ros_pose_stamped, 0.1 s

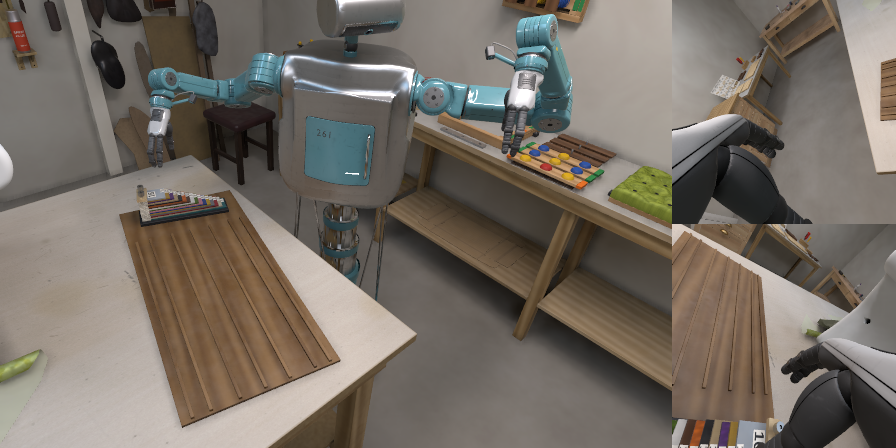R 184 -528 239, 0 -1 -100, 99 12 0, 95, tips 15 -8 124, 24 102 125, 6 102 125. L 314 411 510, 0 0 -100, -100 0 0, 96, tips 15 12 123, 21 -106 124, 4 -106 125. Base. Camera 1312 241 937, -79 -15 -59, -23 97 5
right_pose: {position: {x: 0.1835, y: -0.5278, z: 0.2387}, orientation: {x: 0.662, y: 0.750, z: -0.001, w: 0.004}}
right_gripper: {position: 0.0953}
right_thumb: {thumb_x: 0.0152, thumb_y: -0.0078, thumb_z: 0.1240}
right_index: {index_x: 0.0239, index_y: 0.1025, index_z: 0.1251}
right_middle: {middle_x: 0.0060, middle_y: 0.1025, middle_z: 0.1255}
left_pose: {position: {x: 0.3145, y: 0.4114, z: 0.5104}, orientation: {x: 0.707, y: -0.707, z: 0.001, w: 0.002}}
left_gripper: {position: 0.0960}
left_thumb: {thumb_x: 0.0151, thumb_y: 0.0120, thumb_z: 0.1231}
left_index: {index_x: 0.0212, index_y: -0.1057, index_z: 0.1242}
left_middle: {middle_x: 0.0041, middle_y: -0.1062, middle_z: 0.1253}
base: {forward: 0.0000, left: 0.0000, turn_left: 0.000}

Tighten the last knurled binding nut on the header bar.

right_pose: {position: {x: 0.1796, y: -0.5224, z: 0.2418}, orientation: {x: 0.661, y: 0.751, z: 0.001, w: 0.000}}
right_gripper: {position: 0.0960}
right_thumb: {thumb_x: 0.0152, thumb_y: -0.0110, thumb_z: 0.1235}
right_index: {index_x: 0.0237, index_y: 0.1055, index_z: 0.1246}
right_middle: {middle_x: 0.0059, middle_y: 0.1062, middle_z: 0.1253}
left_pose: {position: {x: 0.3145, y: 0.4112, z: 0.5099}, orientation: {x: 0.707, y: -0.707, z: 0.001, w: 0.002}}
